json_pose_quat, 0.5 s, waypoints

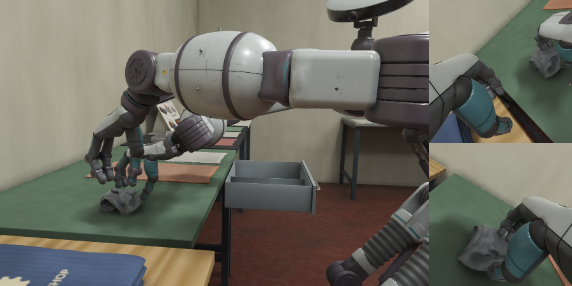R 830 47 860, 31 -16 -94, 84 -41 35, 59, tips 21 17 153, 30 99 155, 6 94 155. L 821 265 951, 0 -1 -100, -86 50 0, 48, tips 21 -24 153, 30 -92 155, 6 -93 154. Base. Camera 656 1049 1149, -6 -99 -16, -100 6 1
{"right": {"position": [0.830, 0.047, 0.860], "rotation": [0.152, 0.834, 0.522, 0.092], "gripper": 0.059, "thumb": [0.021, 0.017, 0.153], "index": [0.030, 0.099, 0.155], "middle": [0.006, 0.094, 0.155]}, "left": {"position": [0.821, 0.265, 0.951], "rotation": [0.003, 0.499, -0.867, 0.004], "gripper": 0.048, "thumb": [0.021, -0.024, 0.153], "index": [0.030, -0.092, 0.155], "middle": [0.006, -0.093, 0.154]}, "base": [0.000, 0.000, 0.000]}

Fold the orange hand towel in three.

{"right": {"position": [0.817, 0.050, 0.893], "rotation": [0.149, 0.832, 0.526, 0.088], "gripper": 0.060, "thumb": [0.021, 0.018, 0.153], "index": [0.030, 0.098, 0.155], "middle": [0.006, 0.098, 0.155]}, "left": {"index": [0.029, -0.093, 0.154]}}
